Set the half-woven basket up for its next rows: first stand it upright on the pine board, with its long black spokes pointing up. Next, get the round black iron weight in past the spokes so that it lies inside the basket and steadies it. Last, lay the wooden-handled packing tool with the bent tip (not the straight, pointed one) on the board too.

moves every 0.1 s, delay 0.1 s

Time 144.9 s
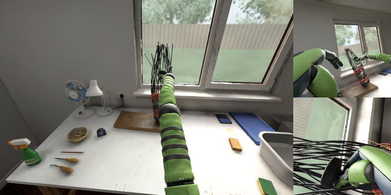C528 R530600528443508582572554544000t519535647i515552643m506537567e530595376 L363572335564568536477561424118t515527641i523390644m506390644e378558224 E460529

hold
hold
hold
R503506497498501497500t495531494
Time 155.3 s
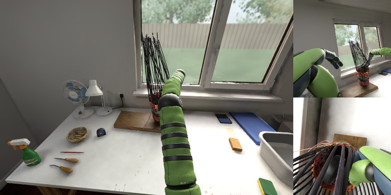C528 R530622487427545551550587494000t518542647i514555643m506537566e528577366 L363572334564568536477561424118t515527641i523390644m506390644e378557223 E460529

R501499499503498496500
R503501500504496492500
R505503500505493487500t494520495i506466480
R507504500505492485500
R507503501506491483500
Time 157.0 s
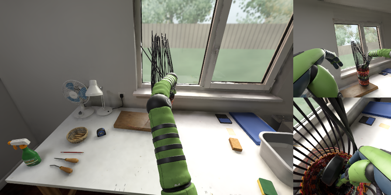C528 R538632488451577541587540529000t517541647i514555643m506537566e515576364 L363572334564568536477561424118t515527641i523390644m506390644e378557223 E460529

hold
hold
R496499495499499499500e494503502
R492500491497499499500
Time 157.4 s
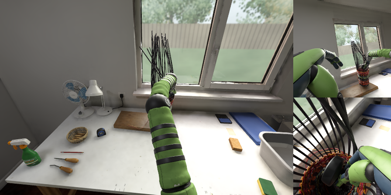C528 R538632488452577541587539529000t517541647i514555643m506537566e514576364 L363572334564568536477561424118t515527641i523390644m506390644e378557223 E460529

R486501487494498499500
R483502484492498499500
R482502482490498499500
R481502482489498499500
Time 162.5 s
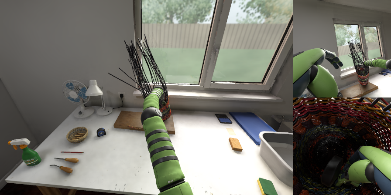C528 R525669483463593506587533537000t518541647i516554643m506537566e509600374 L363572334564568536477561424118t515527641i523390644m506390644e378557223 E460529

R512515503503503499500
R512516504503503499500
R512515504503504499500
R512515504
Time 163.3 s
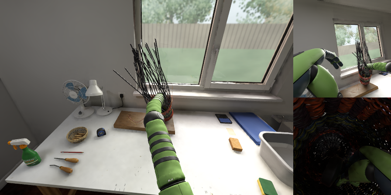C528 R533682486464593511590531532000t518541647i516555643m506537566e512607376 L363572334564568536477561424118t515527641i523390644m506390644e378557223 E460529

R507506502502502499500
Rt499521495
hold
hold
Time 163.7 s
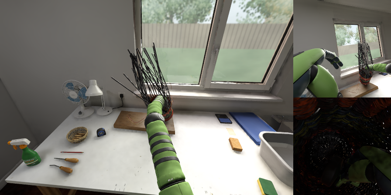C528 R534685487464593512590531531000t518541647i516554643m506537566e513610377 L363572334564568536477561424118t515527641i523390644m506390644e378557223 E460529

hold
R496493495500503501500
R491492492498506502500
R486490488497509503500
R482489486496510504500
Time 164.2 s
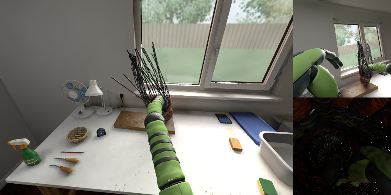C528 R533685485463592512591533526000t519542647i516555643m506537566e512609376 L363572334564568536477561424118t515527641i523390644m506390644e378557223 E460529

R480488484496510505500
R480487484495510505500
R480487483494511505500
R480485483493511505500
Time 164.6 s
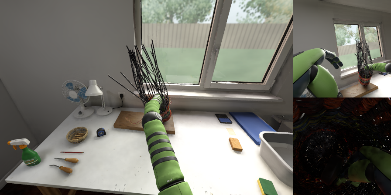C528 R527683481460591513591539514000t520542647i516555643m506537566e508606375 L363572334564568536477561424118t515527641i523390644m506390644e378557223 E460529

R481485483493511505500
R480485483493511505500
R481486483493511505500
R482488484493511505500e498504501
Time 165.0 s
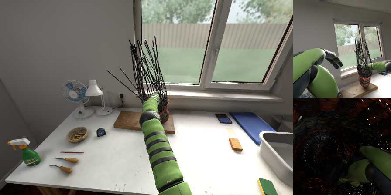C528 R520681476456589513589545500000t520542647i516555643m506537566e506603373 L363572334564568536477561424118t515527641i523390644m506390644e378557223 E460529

R485490486493509505500e501507502 Le498501503
R488493489494507504500e501508503
R492497492495505503500e504507505
R498501496497503502500e507508506
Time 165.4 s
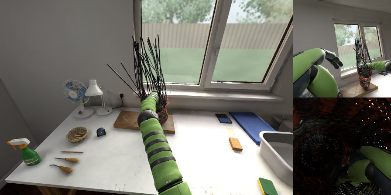C528 R516678474453587514587549489000t520542647i516555643m506537566e504603373 L363572334564568536477561424118t515527641i523390644m506390644e378557223 E460529

R503504500498500501500t495519495e511511507
R508508503499498501500e514514509
R512512507500497500500e517517510
R516513509500496500500e519520511 Le498498501
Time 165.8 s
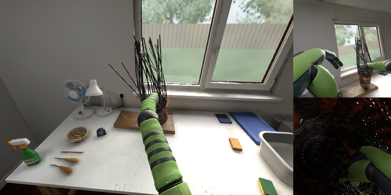C528 R517679475452586516586550491000t520541647i516554643m507537566e505603374 L363571334564568536477561424118t515527641i523390644m506390644e378557224 E460529

R516511510500496500500e519518511
R515508508501496500500e517515509
R511505504e515513507 Le499500501
Re511511507
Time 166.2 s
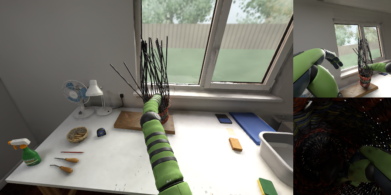C528 R521684479452586517587550496000t520541646i516555643m507537566e508607376 L363571334564568536477561424118t515527641i523390644m506390644e378558224 E460529

L501498499
hold
R504500497
hold
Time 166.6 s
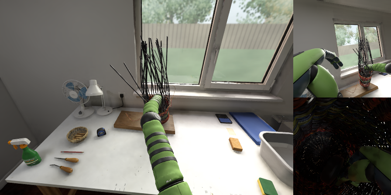C528 R522684479453586518587549497000t520541646i516555643m507537566e508607375 L363572334564568536477561424118t515527641i523390644m506390644e378557224 E460529

hold
hold
hold
hold
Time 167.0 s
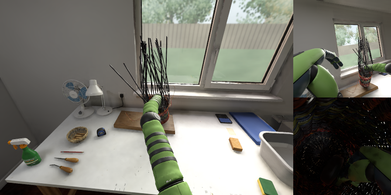C528 R522684479453586518587548497000t520541646i516555643m507537566e508607375 L363572334564568536477561424118t515527641i523390644m506390644e378557223 E460529

R506500499498500501500
R506505500499500501500t496516497i503473485
R506505502500501501500t499505499i501490496
R506505502501501502500t500499500i500500501
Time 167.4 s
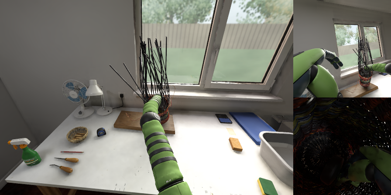C528 R523685480453586519588548497000t520541647i516555643m507537566e507607375 L363572334564568536477561424118t515527641i523390644m506390644e378557224 E460529

R506503502502502501500t500498500i501500500
R505502502502502501500t499497501i501499499
R504500501t497497501i501497498 L502499500
Rt496490501i501499498m500499502
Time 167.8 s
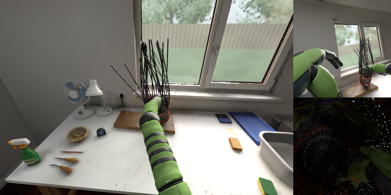C528 R523687482453585524587548498000t523539647i515563645m507537566e506607375 L363572334564568536477561424118t515527641i523390644m506390644e378557223 E460529

Rt493477500i501505498m500501505
Rt491470499i501509498m500499509
R502498498t489466497i501508498m500497514
Rt488464495i500506499m500498511
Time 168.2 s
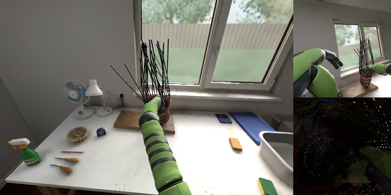C528 R524687482455585526588548497003t522535648i515570643m507536573e506607375 L363572334564568536477561424118t515527641i523390644m506390644e378557223 E460529

Rt487460494i500505500m500500509
Rt486458492m500500510
Rt484456491i501505501m500500510
Rt484454490i502505502
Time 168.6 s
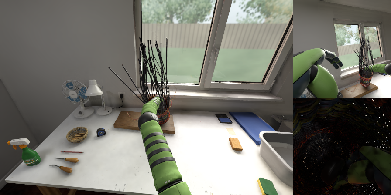C528 R524687482456586527589546497004t521532648i514570642m507532582e505607374 L363571334564568536477561424118t515527641i523390644m506390644e378557223 E460529

Rt483454489i502506502
Rt482453488
Rt481454488i503506502
hold
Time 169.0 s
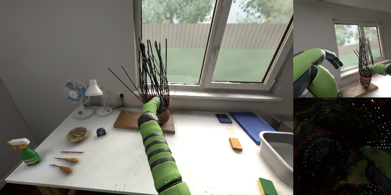C528 R524687482457586527589545497005t521531647i514570642m507531583e504607374 L363571334564568536477561424118t515527641i523390644m506390644e378557223 E460529

R501495497498498504500t480453487i504509503m499503506
R501491499501500504500t479453487
R502484502505502504500i505510503
R503478505508503503500t479458487m500502504
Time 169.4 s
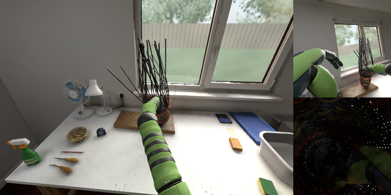C528 R524686483458586530589545496018t517520647i514572644m506533585e503606373 L363571334564568536477561424118t515527641i523390644m506390644e378557223 E460529

R504474508509502503500t484468487
R504469511508500502500t490474488i502502500m501502501
R505469512506498500500t494483490i498495499m501501500
R507465514505496499500t497488492i497492498m501501498
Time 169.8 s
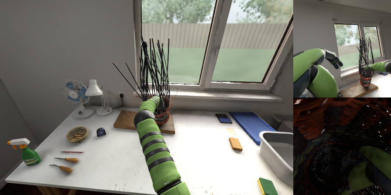C528 R526678487459581542589545499044t503498643i519580645m506535589e501600371 L363571334564568536477561424118t515527641i523390644m506390644e378557223 E460529

R507467513504494498500t506508501i497492499m500499496
R508466514503494498500t509513502i498495499m500499496
R508466513503494497500t509512503i499497500m500499496
R510466513503494496500t506507501i499498500m500499495
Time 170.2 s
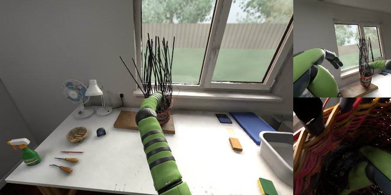C528 R527669492458579545590543508030t511508646i515571644m506536588e504597371 L363571334564568536477561424118t515527641i523390644m506390644e378557223 E460529

R510467513503494496500m500499497
R509467513503494496500t501502500m500499497 L500500498
R508469513504495497500m500499497
R506473511503495497500t501498500
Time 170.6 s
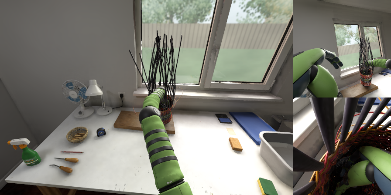C528 R530659497459578547591539515022t514516647i515569644m506535585e508596372 L363572334564568536477561424118t515527641i523390644m506390644e378557223 E460529

R505480508502496498500t502497500i501500500 L500499498
R502486504501497499500t502496500m501499497
Rt502495499
Rt502495499i500501500
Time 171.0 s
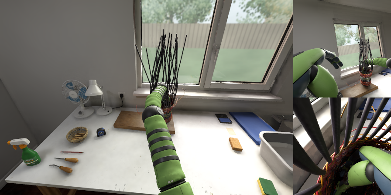C528 R532654499459578547591536519020t514516647i515568644m506535585e510596373 L363572334564568536477561424118t515527641i523390644m506390644e378557223 E460529

Rt502494499i500502500
hold
Rt501494499
Ri500502500
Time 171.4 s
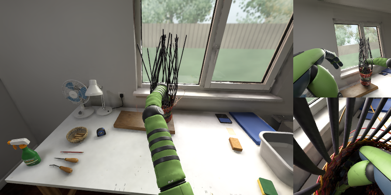C528 R532654499459578547591536519022t515515647i515569644m506535585e511596373 L363572334564568536477561424118t515527641i523390644m506390644e378557223 E460529

Rt501493499i500503500
hold
Ri501503500
Rt501492499
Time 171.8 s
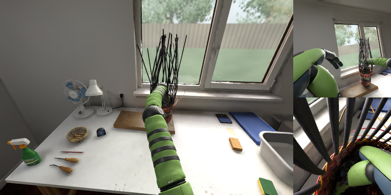C528 R532654499459578547591536519022t515515647i515569644m506535585e511596373 L363572334564568536477561424118t515527641i523390644m506390644e378557223 E460529

Rt501496499i501501500m500498496
R500492501502499501500t500501500i500499500
R500486502504499502500t500512501i501489497m500499496
R499476504507498503500t501524500i502479493m501499496
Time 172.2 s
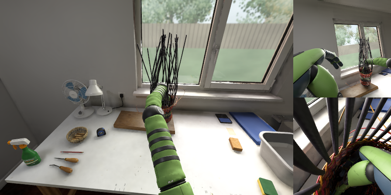C528 R532653500459578547591536520020t515516647i515567643m506534583e511595372 L363572334564568536477561424118t515527641i523390644m506390644e378557223 E460529

R499467506510498505500t501527499i502477492m501499496
R499461507513498505500t501513500i501490498m500500496
R498456509515498506500t500486499i498513506m500499499
R496454510515497507500t501478499i498515506m500498500e504479492
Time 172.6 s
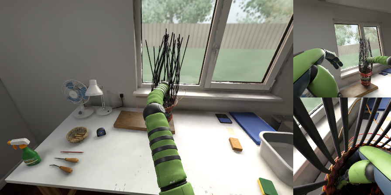C528 R532644502454570555589538526000t514536647i517550639m506535581e512588370 L363572334564568536477561424118t515527641i523390644m506390644e378557223 E460529

R496454511515497507500t501475498i499514504
R497454511515497507500t502481498i500508501
R497455510516498507500t501486498i500505500
R498454510516498507500t499491499i500504501
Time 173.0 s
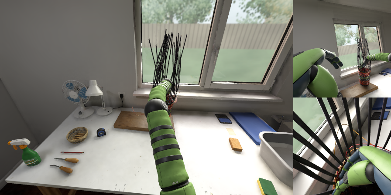C528 R530630507447556564585540535019t516514646i515564643m506533582e515582367 L363572334564568536477561424118t515527641i523390644m506390644e378557223 E460529

R498454510516498507500t499493499
R498456508514499508500t499495499
R500460504512502510500t499497499
R503466498507506513500t499499499
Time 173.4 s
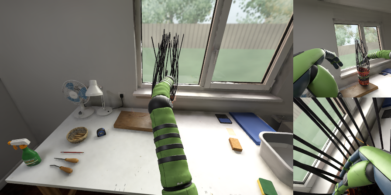C528 R529615511442540571581540543024t516511646i515567644m506533582e519577365 L363572334564568536477561424118t515527641i523390644m506390644e378557223 E460529

R504473491503510517500t498500499i500499500
R506478487499514520500t498500499
R507481483497516522500t498499499
R507482483495517522500t499501500
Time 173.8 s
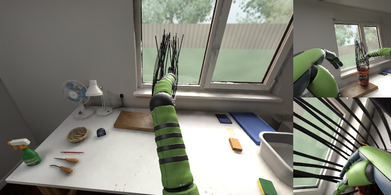C528 R531605509445526579576554535020t516514646i515566644m506533582e517572362 L363572334564568536477561424118t515527641i523390644m506390644e378557223 E460529

R507482482495518522500t499501500
R506483484495516520500t499501500i500499499
R504489489497511513500t499501500
Rt499501500
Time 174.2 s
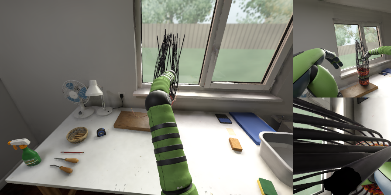C528 R534599505456518588565574517019t516515647i515566644m506533582e513569358 L363572334564568536477561424118t515527641i523390644m506390644e378557223 E460529

hold
hold
hold
hold
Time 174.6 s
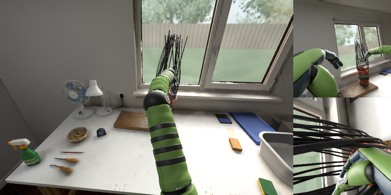C528 R534599504458518589564576515019t516516647i515565643m506533582e513569358 L363572334564568536477561424118t515527641i523390644m506390644e378557223 E460529

hold
hold
R502496496499503504500
R503492493499507509500
R505488488497512515500t499500499
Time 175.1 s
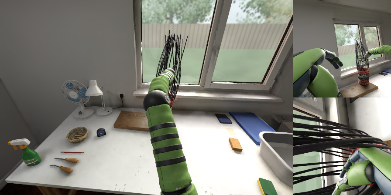C528 R534598504459517589562577514019t516516647i515565643m506533582e512568358 L363572334564568536477561424118t515527641i523390644m506390644e378557223 E460529

R507484485496516520500
R507482483495518523500m500501500
R508481482495519524500
R507481482495519523500t499498499
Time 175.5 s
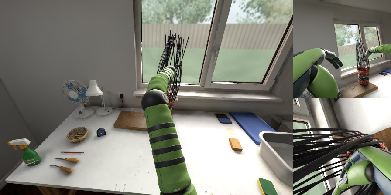C528 R537594500472514595544590500016t516518647i515565643m506534582e510566355 L363572334564568536477561424118t515527641i523390644m506390644e378557223 E460529

R507481480495518521500
R503484474496512514500m500499500
R500487466498505505500i500500501
R494491454499496494500
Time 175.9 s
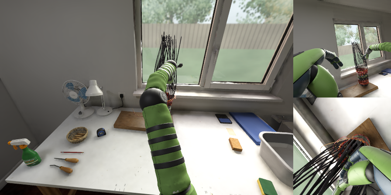C528 R540588493487514598523597489016t516519647i515565643m506534582e508561350 L363572334564568536477561424118t515527641i523390644m506390644e378557223 E460529

R490494446500490486500e480464450
R488497440499487481500e482464444
R486498439500486479500e485466442
R484500440499485479500e489470442
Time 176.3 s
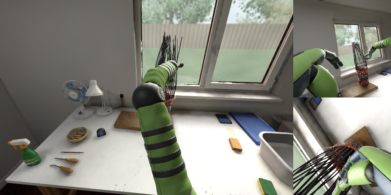C528 R536586476479517596538592492016t516519647i515566644m506534582e503549332 L363572334564568535477561424118t515527641i523390644m506390644e378557223 E460529

R481502443499485479500
R476505446498484480500
R468510449498484480500
R456517450496482480500
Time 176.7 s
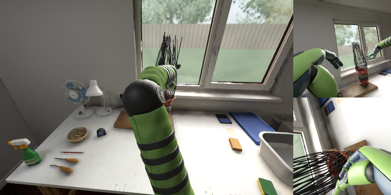C528 R529588457467524591559581500016t516519647i515566644m506534582e500541313 L363572334564568535477561424118t515527641i523390644m506390644e378557224 E460529

R446524451495480479500
R437529452493479479500
R432532453493478479500
R430534454492478478500
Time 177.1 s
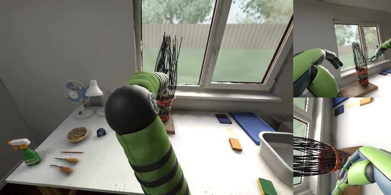C528 R510597440455538581576565511016t516519647i515566644m506534582e492540298 L363572335564568536477561424118t515527641i523390644m506390644e378557224 E460529

R429534454492478478500
R429534454492478479500
R429535454493479479500
R429536456493479480500
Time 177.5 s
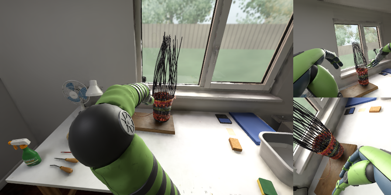C528 R486610424449557564585546527016t516519647i515566644m506534582e481544286 L363572335564568536477561424118t515527641i523390644m506390644e378557224 E460529

R428536458493479480500m500500501
R427537461493478480500
R427538463494478481500
R428539466494479482500
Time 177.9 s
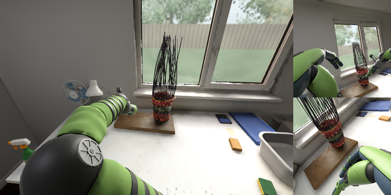C528 R461623408451574547585528546016t516519647i515566644m506534582e470553276 L363572334564568536477561424118t515527641i523390644m506390644e378557224 E460529

R429539469495480484500
R430540472495481485500
R430540475496481486500
R430541477496481486500
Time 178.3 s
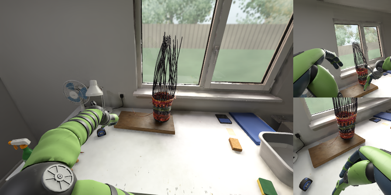C528 R437637397457585531576515563016t516519647i515566644m506534582e461562272 L363572334564568536477561424118t515527641i523390644m506390644e378557224 E460529

R430542478496482487500
R430543480496482488500
R430544481497482488500
R429544482497481488500
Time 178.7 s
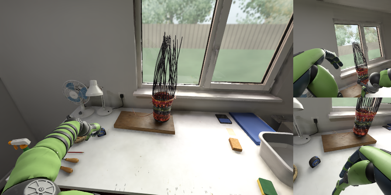C528 R413652389467592519563506578016t516519647i515566644m506534582e452574273 L363572334564568536477561424118t515527641i523390644m506390644e378557224 E460529

R429544482497481488500
R431542482497482489500
R434540483497483490500
R443536485497485491500
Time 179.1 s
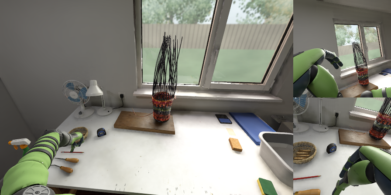C528 R390668382478597510545501589016t516519647i515566644m506534582e444588278 L363572334564568536477561424118t515527641i523390644m506390644e378557224 E460529

R452530487498487492500
R464522490498491495500
R475515493499493497500
R486508496
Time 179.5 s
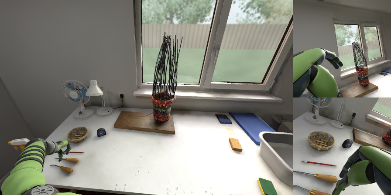C528 R374678377486599505532500595016t516519647i515566644m506534582e440598283 L363572334564568536477561424118t515527641i523390644m506390644e378557224 E460529

R495504498500498499500
hold
hold
hold
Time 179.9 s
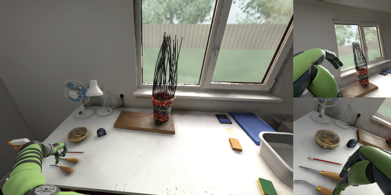C528 R371680377487599504530500595016t516519647i515566644m506534582e439600284 L363572334564568536477561424118t515527641i523390644m506390644e378557224 E460529

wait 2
R502499501
R503500501
hold
R503500501
hold
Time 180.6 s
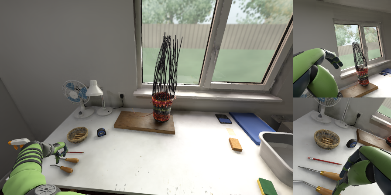C528 R372680377487599504530500595016t516519647i515566644m506534582e439600284 L363572334564568536477561424118t515527641i523390644m506390644e378557224 E460529

hold
Rt499496499i500501500
Rt499488499i501512501m500502508
Rt499475499i501527502m498512536
Rt500464496i506537500m498542557
Rt501468495i507532498m499568550
